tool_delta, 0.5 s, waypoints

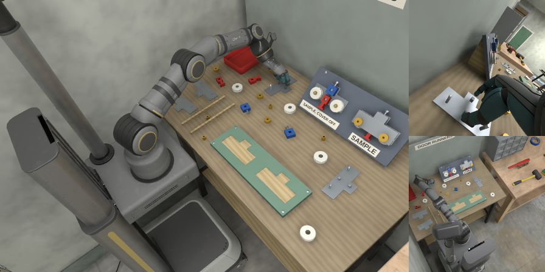R 156 859 926, 18 98 11, 52 0 -85, 27, tips 13 11 105, 13 65 106, 5 36 62. Base. Camera 891, -13 77 62, 99 17 0

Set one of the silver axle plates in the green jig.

R498500515500500500512t500492500i500509500m500500501 B500500500
